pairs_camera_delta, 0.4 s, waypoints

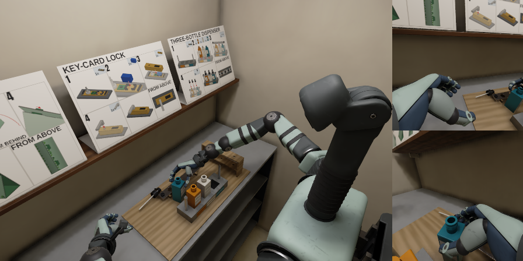R -78 229 1007, -33 92 -21, -90 -24 36, 59, tips 12 3 105, 18 76 106, 3 74 105, -11 76 102. L -233 290 714, 41 16 90, 85 29 -44, 55, tips 12 -6 105, 18 -73 106, 3 -73 105, -11 -73 102. Base. Camera 866, -1 -83 -56

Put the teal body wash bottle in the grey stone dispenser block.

R: position x=-3 y=+13 z=+3 rotation rx=+0.0 ry=+0.1 rz=-0.1 grip=-14 thumb thumb_x=+0 thumb_y=+7 thumb_z=+0 index index_x=+0 index_y=-6 index_z=+0 middle middle_x=+0 middle_y=-8 middle_z=+0 ring ring_x=+0 ring_y=-8 ring_z=+0 | L: thumb thumb_x=+0 thumb_y=+0 thumb_z=+0 index index_x=+0 index_y=+0 index_z=+0 ring ring_x=+0 ring_y=+0 ring_z=+0
